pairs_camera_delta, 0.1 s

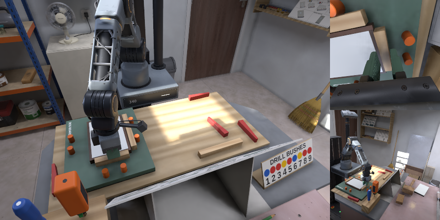R -167 131 608, -2 78 63, 35 59 -73, 24. Base. Camera 1420, 1 -78 -63

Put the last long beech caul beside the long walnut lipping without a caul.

position x=+42 y=-18 z=-6 rotation rx=+0.0 ry=-0.4 rz=-0.4 grip=+7 | base forward=+0 left=+0 turn_left=+0.0
